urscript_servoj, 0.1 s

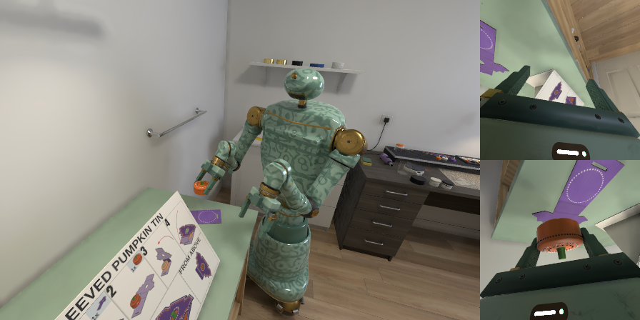R joints 21 18 -21 133 47 -127 77, 481 -209 115, 65 -6 -76, 10 100 0, 75. L joints 31 -9 -17 118 65 -159 73, 497 110 127, 43 -8 -90, 20 98 1, 110. Torso joints 298. Base. Camera 974 462 657, -67 -61 -43, -69 72 7
servoj([0.3651, 0.3108, -0.3628, 2.3202, 0.8147, -2.2178, 1.3359]) # right
rq_move(81) # right
servoj([0.5479, -0.1528, -0.2919, 2.0670, 1.1265, -2.7777, 1.2787]) # left
rq_move(0) # left
set_torso([0.298])
set_base([0.000, 0.000, 0.0000])

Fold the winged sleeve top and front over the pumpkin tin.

servoj([0.3654, 0.3099, -0.3631, 2.3205, 0.8143, -2.2198, 1.3367]) # right
rq_move(105) # right
servoj([0.5477, -0.1520, -0.2923, 2.0677, 1.1264, -2.7763, 1.2783]) # left
set_base([0.006, 0.011, -0.1214])
